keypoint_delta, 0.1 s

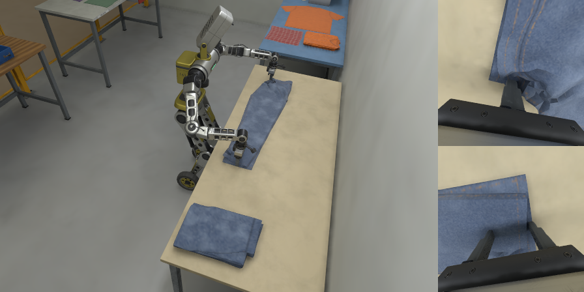R 186 1388 1242, 0 100 1, -32 1 -95, 73. L 491 1388 2142, 1 100 0, -32 0 -95, 0. Base. Camera 2205, 3 72 70, 100 -4 0

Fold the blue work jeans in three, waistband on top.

R500504500498500494501498503 L502504503499500503499500503 B500500500
